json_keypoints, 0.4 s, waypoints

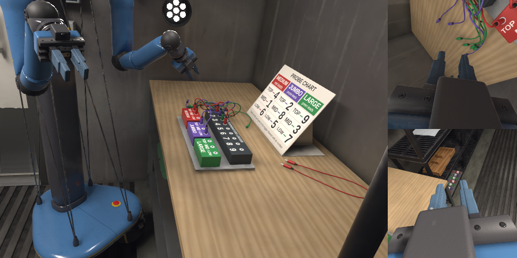R 524 -353 388, 89 -28 -37, -30 -95 0, 27. L 374 345 219, 7 72 -70, -36 -63 -69, 26. Base. Camera 1058 -730 581, -46 77 -44, 83 56 10
{"right": {"points": [417.0, -319.6, 432.2, 530.6, -330.4, 388.2, 516.6, -375.4, 388.4]}, "left": {"points": [366.0, 259.4, 302.9, 365.6, 330.6, 203.5, 382.5, 360.0, 235.4]}, "base": [0.0, 0.0, 0.000]}

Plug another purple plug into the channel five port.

{"right": {"points": [417.1, -319.5, 432.1, 530.7, -330.4, 388.1, 516.7, -375.3, 388.3]}, "left": {"points": [339.0, 315.7, 243.9, 302.5, 393.6, 157.1, 336.3, 418.2, 177.4]}, "base": [-0.1, 0.0, 0.000]}
